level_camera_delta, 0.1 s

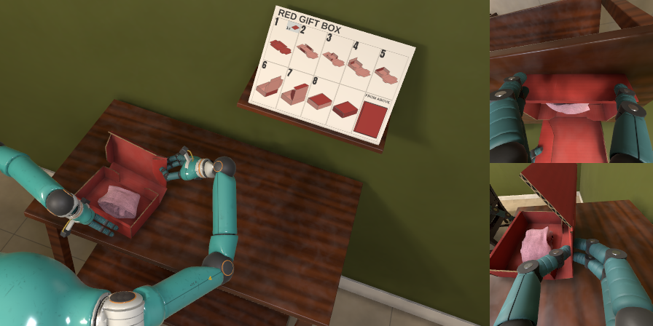R -93 1316 1117, -79 50 35, 38 -3 92, 0, tips 0 -7 143, 12 10 145, -12 8 144. L -294 1401 957, 24 88 41, -85 -1 52, 126, tips 0 75 146, 12 -74 147, -12 -74 147. Base. Camera 1455, 10 74 66, 99 -13 0

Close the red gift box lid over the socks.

R500500500500500500500t500517491i500487494m500490496 L507505504500500500500t500500500i500500500m500501500 B500500500
